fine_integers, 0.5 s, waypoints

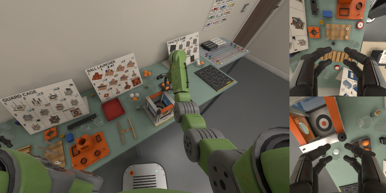R 632 -218 204, 1 1 -100, 99 16 1, 33, tips 18 -25 147, 18 25 147, -18 23 147, -18 -23 147. L 232 618 284, 0 -1 -100, -89 -46 0, 30, tips 18 23 146, 18 -23 147, -18 -23 147, -18 23 146. Base. Camera 107 -2 834, 58 -4 -81, -6 -100 0
63170,-21824,20365,20379,23905,127,3349,1833,-2475,14677,1842,2474,14689,-1842,2298,14655,-1842,-2305,14658,23214,61760,28385,26797,-16312,59,3046,1828,2318,14616,1842,-2328,14673,-1842,-2330,14659,-1842,2306,14645,0,0,0

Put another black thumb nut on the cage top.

60677,-27954,19058,7975,30404,67,3333,1779,-2497,14718,1842,2513,14685,-1842,2425,14638,-1842,-2392,14672,23224,61718,28406,26799,-16313,60,3056,1828,2323,14614,1842,-2338,14668,-1842,-2271,14650,-1842,2315,14639,3,-8,0
